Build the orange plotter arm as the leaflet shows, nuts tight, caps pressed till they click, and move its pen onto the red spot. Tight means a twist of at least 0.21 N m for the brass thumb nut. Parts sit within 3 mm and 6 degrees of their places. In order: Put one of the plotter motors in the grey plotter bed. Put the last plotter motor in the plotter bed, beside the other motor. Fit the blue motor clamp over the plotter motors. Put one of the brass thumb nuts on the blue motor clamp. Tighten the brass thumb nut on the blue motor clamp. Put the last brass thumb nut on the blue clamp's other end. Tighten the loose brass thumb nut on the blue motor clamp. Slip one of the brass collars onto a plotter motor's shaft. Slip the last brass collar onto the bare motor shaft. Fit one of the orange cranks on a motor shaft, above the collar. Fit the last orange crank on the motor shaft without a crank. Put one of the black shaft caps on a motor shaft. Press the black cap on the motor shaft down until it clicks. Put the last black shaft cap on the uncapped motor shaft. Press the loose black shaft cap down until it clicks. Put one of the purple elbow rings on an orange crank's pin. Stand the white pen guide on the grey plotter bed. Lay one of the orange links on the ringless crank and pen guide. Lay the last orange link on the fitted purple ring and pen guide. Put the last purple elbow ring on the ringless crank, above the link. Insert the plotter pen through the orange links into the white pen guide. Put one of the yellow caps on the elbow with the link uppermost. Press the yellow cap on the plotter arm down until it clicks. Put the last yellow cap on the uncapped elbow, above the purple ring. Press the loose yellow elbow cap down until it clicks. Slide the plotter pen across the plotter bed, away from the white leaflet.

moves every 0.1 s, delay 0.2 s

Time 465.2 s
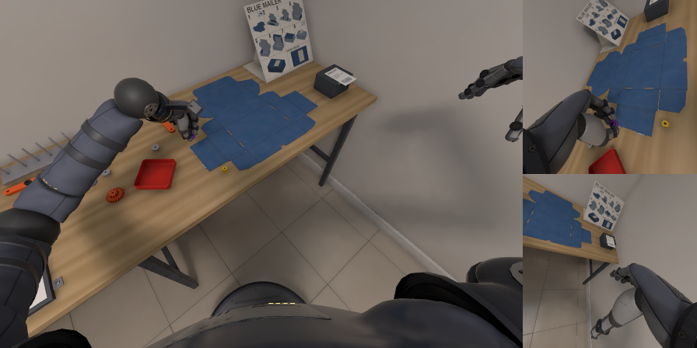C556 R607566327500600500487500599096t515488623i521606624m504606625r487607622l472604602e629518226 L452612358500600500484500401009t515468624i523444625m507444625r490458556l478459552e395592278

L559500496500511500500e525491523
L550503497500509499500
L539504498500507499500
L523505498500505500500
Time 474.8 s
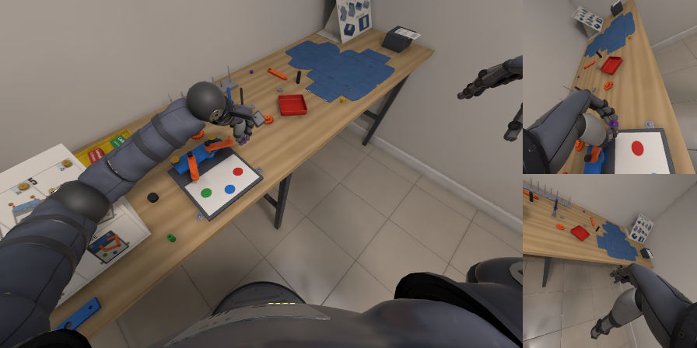C556 R607566328500600500487500599096t515488623i521606624m504606625r487607622l472604602e629518224 L487614356500600500462500408009t514468624i524444625m507444626r490457556l478458551e415591293

B500500513
R501500499 L501500500
hold
Lt503485495
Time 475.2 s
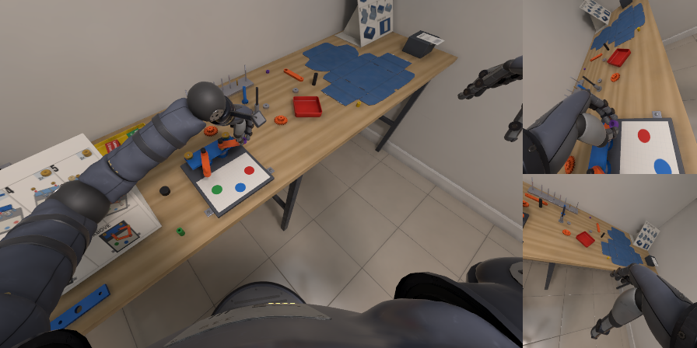C556 R607566328500600500487500599096t515488623i521606624m504606625r487607622l472604602e629518226 L487614357500600500462500408009t514468624i524444625m507444626r490457556l478458551e414591292

hold
hold
L499499506
L498498514500499500500
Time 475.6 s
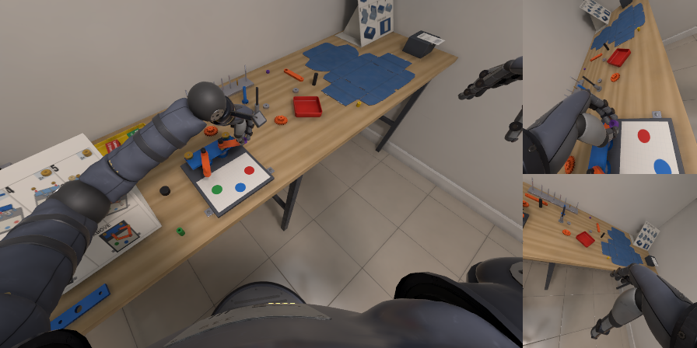C556 R607566327500600500487500599096t515488623i521606624m504606625r487607622l472604602e629518226 L487614357500600500462500407008t515467624i524444625m507444626r490457556l478458551e414591292

L496497524
L495496530500499500500e503481512
L495498527e503482511
L496500521501499500500
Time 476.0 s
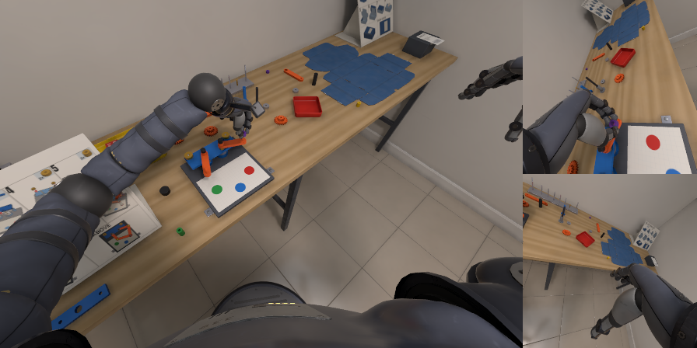C556 R607566327500600500487500599096t515488623i521606624m504606625r487607622l472604602e629518226 L486613364500600499463500407008t515467624i524444625m507444626r490457556l478458551e415589294

L498502511501499500500
L500503503
L500502500
hold
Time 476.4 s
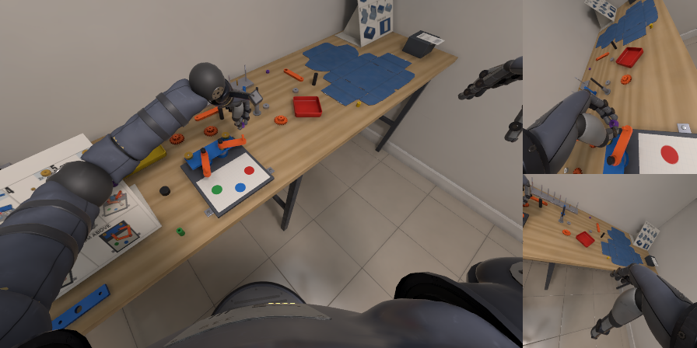C556 R607566327500600500487500599096t515488623i521606624m504606625r487607622l472604602e629518226 L485613372500600500464500407008t515467624i524444625m507444626r490457556l478458551e417584297

hold
Lt501486496m499508496
hold
hold
hold
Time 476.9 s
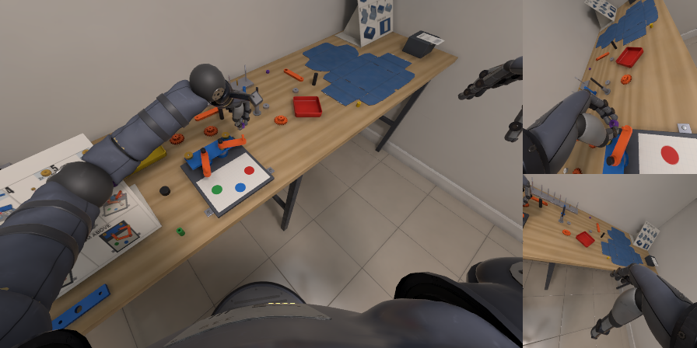C556 R607566327500600500487500599096t515488623i521606624m504606625r487607622l472604602e629518226 L485614372500600500464500407008t515467624i524444625m506444626r490457556l478458551e417584297

hold
hold
L499500499
hold
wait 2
